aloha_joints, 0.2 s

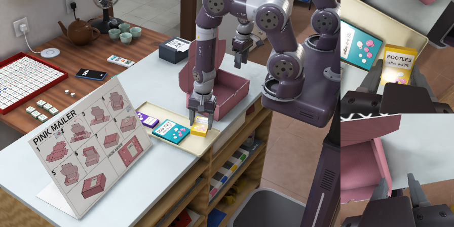R joints -4 29 28 112 -1 11 8, 379 -165 121, 1 0 -100, -4 -100 0, 44. L joints 14 24 46 110 -33 0 -53, 317 255 83, 1 0 -100, -95 -31 -1, 59. Torso joints 785. Base. Camera -316 1322 1074, 47 -64 -61, -81 -59 -1
[0.253, 0.414, 0.797, 1.921, -0.578, -0.002, -0.931, 0.62, -0.076, 0.514, 0.482, 1.949, -0.022, 0.186, 0.134, 0.47, 0.785, 0.000, 0.000, 0.000]

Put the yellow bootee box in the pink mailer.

[0.204, 0.573, 0.487, 2.076, -0.395, -0.001, -0.742, 0.59, -0.076, 0.514, 0.482, 1.948, -0.022, 0.187, 0.134, 0.47, 0.785, 0.000, 0.000, 0.000]
